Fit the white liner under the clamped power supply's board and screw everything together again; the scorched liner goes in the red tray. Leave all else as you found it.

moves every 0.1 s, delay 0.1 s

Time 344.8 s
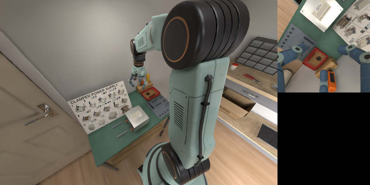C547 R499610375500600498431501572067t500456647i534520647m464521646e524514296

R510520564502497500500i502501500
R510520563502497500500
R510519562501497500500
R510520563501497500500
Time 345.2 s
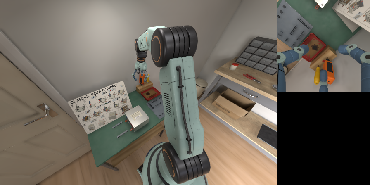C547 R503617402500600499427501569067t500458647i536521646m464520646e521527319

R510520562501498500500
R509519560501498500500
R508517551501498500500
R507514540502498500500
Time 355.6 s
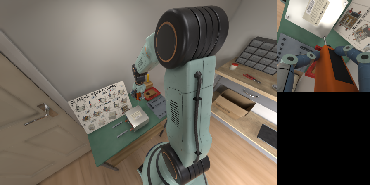C547 R498636367498600508444493583033t500484644i529516646m478512646e521517301

hold
R500509500
hold
hold
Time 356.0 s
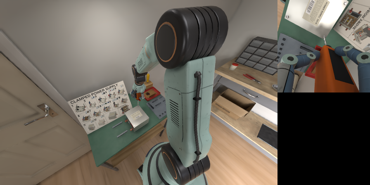C547 R498636367499600508444493583033t500485644i529516646m478512646e521517301

R500509499
R500509498
hold
hold
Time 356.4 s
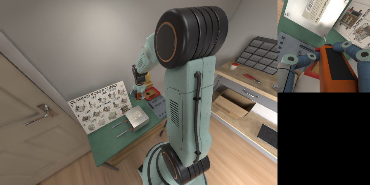C547 R498637367499600509443492582034t500486643i535508645m484520645e521517301

hold
hold
R499507497498494500500
R500506498497487500500
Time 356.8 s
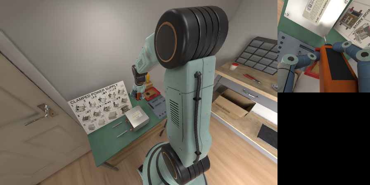C547 R499637367499600509441492581034t500486643i534508645m484520645e521517301

R500504499497486500500
R500502500498487500500
R500496500499492500500i459483478m535476473
R500490499499498500500
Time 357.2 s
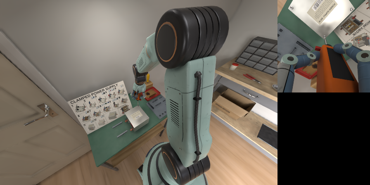C547 R499636367498600507426493567033t500485644i533511645m481515646e522517301

R496484495499504500500i460481477m537478472
R490483489500509500500
R480488480500510500500
R471496470499509500500
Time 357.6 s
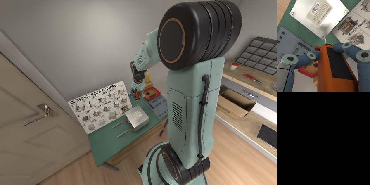C547 R495630364498600507432493573033t500485644i534510645m483516646e522515297

R467500466500508500500
R468501466500507500500i459482477m536478473
R472500470500506501500
R479500477499505501500
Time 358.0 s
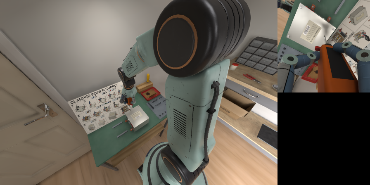C547 R482630349500600507441494581034t500485644i534509645m483517646e520513290

R489499488499503501500
R497500496
hold
R500499500
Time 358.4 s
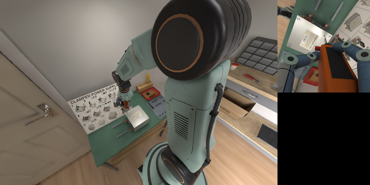C547 R477631345499600507444494583034t500485644i535508645m484518646e519513288

hold
R498500502503500502500
R496502505506500503500
R493504509
R492506511
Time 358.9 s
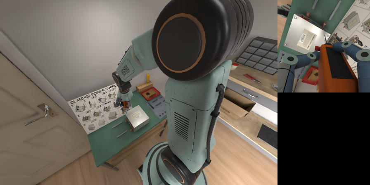C547 R476631346497599511444489582034t500485644i535508645m484518646e519512287

R494506509
R498505503
R500502500501500501500
R501500499
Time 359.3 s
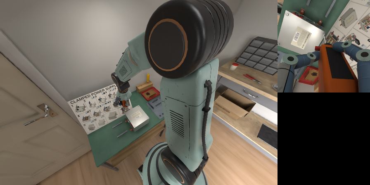C547 R474634349497599512444488582034t500485644i535508645m484518646e516514290

hold
hold
R500502499
R500504499
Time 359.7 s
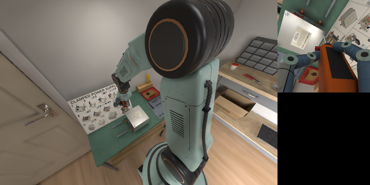C547 R474634349496599513445487582034t500485644i535508645m484518646e516514290

R500504499
R500503499
R500504500
R500506500
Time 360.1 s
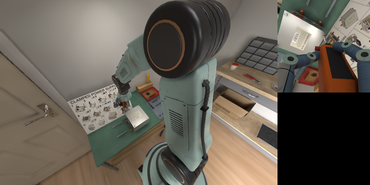C547 R474635349496599513444487582034t500485644i535508645m484518646e516514291

R500508500
R500509500
R500509500t500524485i456487477m532472472
hold
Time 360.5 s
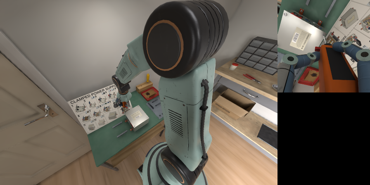C547 R474636350496599513444487582033t500486643i535507645m485519646e515515292

hold
R500509500
hold
hold
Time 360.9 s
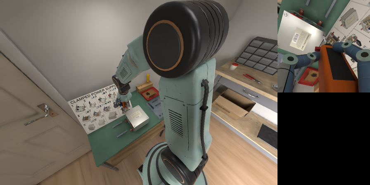C547 R474636349495599513444487582033t500486643i534508645m484518646e515515292

hold
R499509501
hold
R500509500
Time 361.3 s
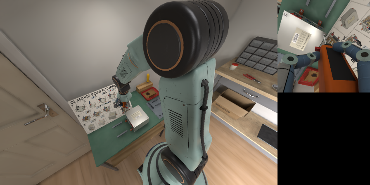C547 R474636349495599513444487582033t500486643i534508645m484518646e515515292

R500509500
hold
hold
R500509501
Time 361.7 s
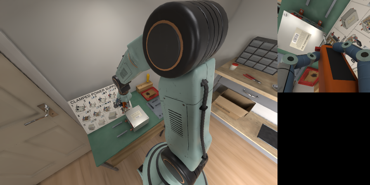C547 R474636349495599513444487582033t500486643i534508645m484518646e515515292

hold
R499509500
hold
R500509500
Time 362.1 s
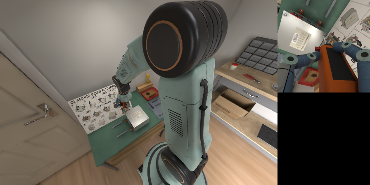C547 R474637349495599513444487582033t500486643i534508645m484518646e515515292

hold
hold
hold
R499508500
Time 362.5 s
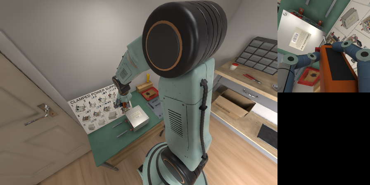C547 R474637349495599514444486581033t500487643i535506645m485520646e515515292

hold
R499508499
hold
hold
R499507500497495500500
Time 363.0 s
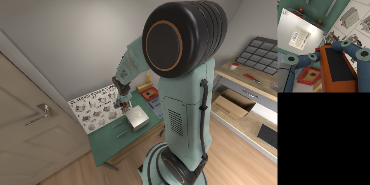C547 R474637350496599515443486581033t500487643i535505644m486522645e515515292

R500505501497487500500
R500503501498485500500
R500501501499487500500
R500496501499492500500i458487478m533473472
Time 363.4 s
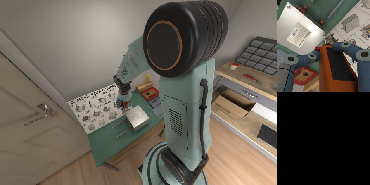C547 R474637350494599512429487569033t500486643i534508645m484518646e516515292

R500489500499498500500
R503483496500505501500i458485478m534475472
R508483489500509501500
R516489479500509500500
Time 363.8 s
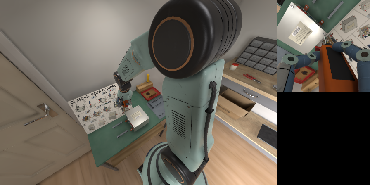C547 R475632349493599512430487570033t500486644i534507645m484518646e518513289

R524496469500509500500i458485478m534476473
R528499464500508500500
R528500464499508500500
R524500470499507499500
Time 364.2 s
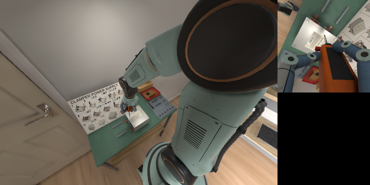C547 R485630335495599513439487578033t500486644i535507645m484518646e526509278

R519500477500505499500i459484478
R510500488m534476473
R503500496499501500500
hold
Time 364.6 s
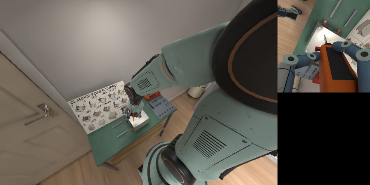C547 R492630327496599513444487582033t500486644i535506645m485519646e532508270

hold
R501499493501500500500
R502500486502500499500m534476472
R502503484502500499500
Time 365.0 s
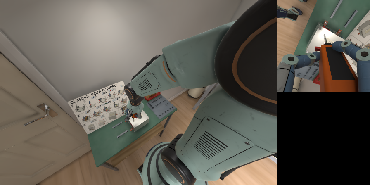C547 R492631325496599513445487582033t500486644i535506645m485519646e533508269

R502506486
R502506492
R501505498
hold
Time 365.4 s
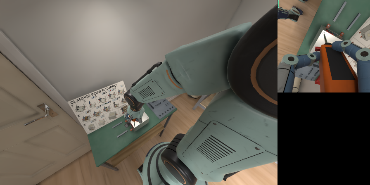C547 R493633320497599515445486582033t500486643i535505645m486520646e535508267

R500500500
hold
Rt500524484i459485478m534477473
hold
R500502500
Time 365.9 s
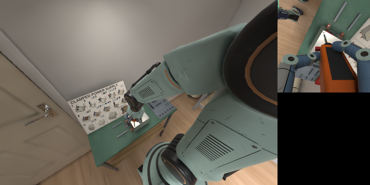C547 R493634320497599515445486582033t500486643i536505645m486520646e534508268

R500504500
R500504500
R500503500t500523485i458487479m532474473
R500503500
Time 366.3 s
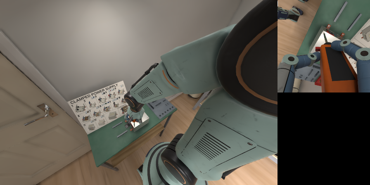C547 R493635320497599514445486582033t500487643i536503644m487521646e533508269

R499505500
R499507501i458489480m531473473
R499508501
R500508500t500522486i456492479m529469472
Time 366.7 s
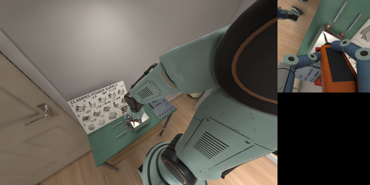C547 R492636321497599515445486582033t500488642i535503644m487522646e532508270

hold
R499508499
hold
hold
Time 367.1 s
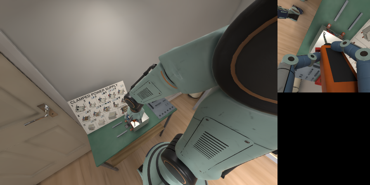C547 R493636321498599515445486582032t500488642i535504644m486521646e532508270

hold
hold
hold
hold
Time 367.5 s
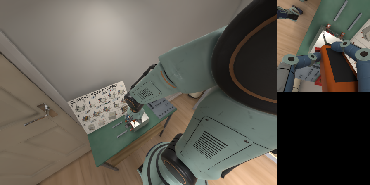C547 R493636321497599515445486582032t500488642i534504644m486521646e532508270

R500507501
hold
R500507499
R498507500499500500500
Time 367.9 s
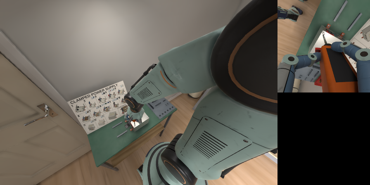C547 R492636321497599515445486582032t500488642i534505644m485521646e532508270

R500507501
hold
hold
hold
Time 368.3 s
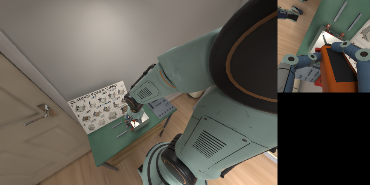C547 R492636321497599515445486582032t500488642i534505644m485521646e531508271

hold
hold
hold
hold
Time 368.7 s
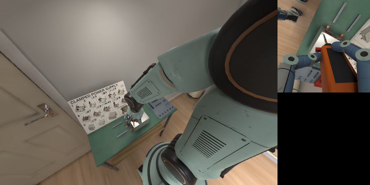C547 R492636321496599514445486582032t500488642i534505644m485521646e532508271

hold
hold
hold
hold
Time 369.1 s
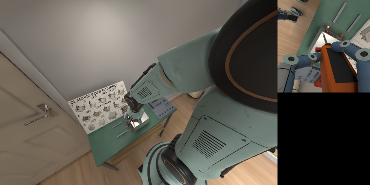C547 R492636321496599514445486582032t500488642i534505644m485521646e532508271

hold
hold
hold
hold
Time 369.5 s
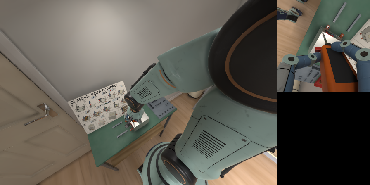C547 R492636321496599514445486582032t500488642i534505644m485521646e532508271

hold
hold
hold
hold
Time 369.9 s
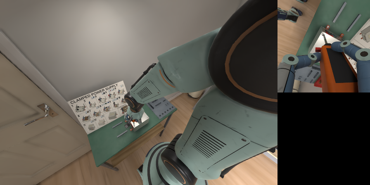C547 R492636321496599514445486582032t500488642i534505644m485521646e532508271

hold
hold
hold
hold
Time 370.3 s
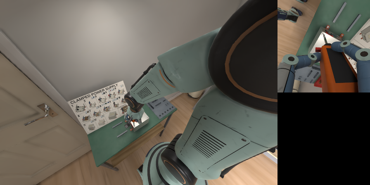C547 R492636321496599514445486582032t500488642i534505644m485521646e532508271

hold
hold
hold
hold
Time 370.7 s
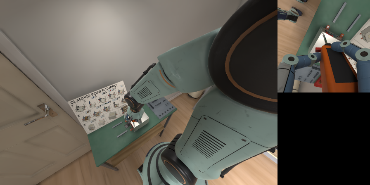C547 R492636321496599514445486582032t500488642i534505644m485521646e532508271

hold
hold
R501502501
R501497501
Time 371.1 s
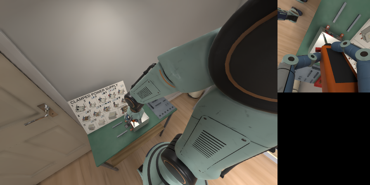C547 R492636321496599514445486582032t500488642i534505644m485521646e532508271

R500493501
R499489501500501499500
R499491501500506500500
R498495502500513500500
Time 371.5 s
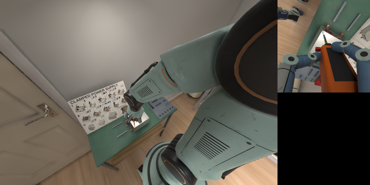C547 R492634321498599514445487583032t500487643i534505644m485520646e533508269

R497498502499520500500
R497498502499524500500
R497497502499526500500
R497497502500527500500
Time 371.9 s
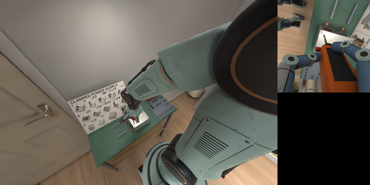C547 R491633322501599513470488594032t500487643i534505644m485520646e532508270

R498497502500527500500
R497497502501527500500
R497498502501526500500
R497498502501525500500
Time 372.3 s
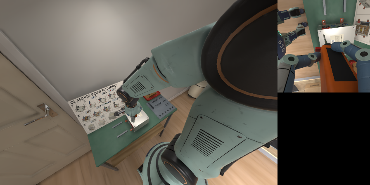C547 R490631323506599511510488599032t500487643i534505644m485520646e530508272

R498498501501521500500
R499498501501516499500i458489479m532472473
R499498501501509499500
hold
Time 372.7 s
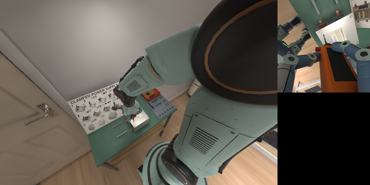C547 R489631324510599510541487590032t500487643i534505644m485520646e528509274

hold
R501501493501500501500
R502503487502500501500
R503505486
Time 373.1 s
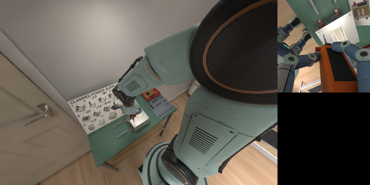C547 R489631323511599510543486589032t500487643i534505644m485520646e528508274

R503506488
R501506493
R500505498
R500503500
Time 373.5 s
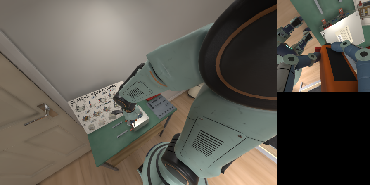C547 R490634318510599512543485589032t500487643i534505644m485520646e529508273

hold
Ri458488479m533473473
hold
hold
